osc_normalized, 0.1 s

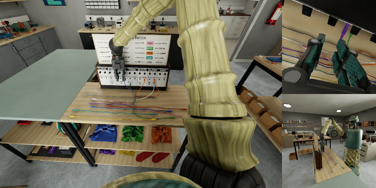R 794 -373 154, 1 0 -100, -59 -81 0, 28. Base. Head -37 40. Camera 117 -51 622, 61 -46 -65, -60 -80 0

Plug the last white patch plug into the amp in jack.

[0.027, 0.098, -0.029, 0.000, 0.001, 0.178, 0.50, 0.000, 0.000, 0.000, 0.000, 0.000]
